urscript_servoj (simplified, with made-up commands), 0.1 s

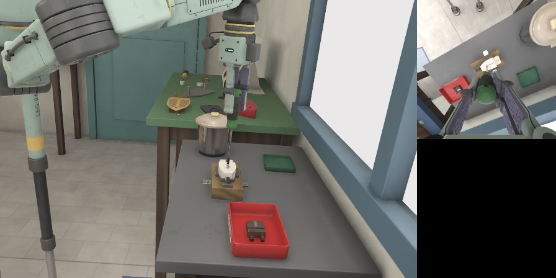R joints 35 108 -75 99 -70 102 -103, 682 145 922, 0 0 -100, 15 99 0, 28. Torso joints 545. Base. Camera 879 -623 1123, -29 89 -35, 94 33 6
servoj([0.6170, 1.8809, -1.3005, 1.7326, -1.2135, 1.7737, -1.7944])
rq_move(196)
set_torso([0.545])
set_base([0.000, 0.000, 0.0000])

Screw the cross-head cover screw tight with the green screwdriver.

servoj([0.6193, 1.8763, -1.3036, 1.7363, -1.2181, 1.7697, -1.7933])
rq_move(216)
set_base([0.000, 0.000, -0.0002])
